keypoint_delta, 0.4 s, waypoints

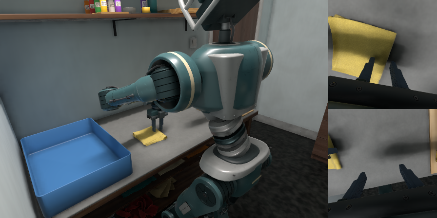R 152 410 1037, -4 100 6, 78 -1 62, 79. L -55 538 975, -4 100 -3, 78 6 62, 37. Base. Camera 570, -1 40 92, 100 4 0

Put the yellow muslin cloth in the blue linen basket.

R505499503501500501501499501 L500503500500501500500501500 B500500500
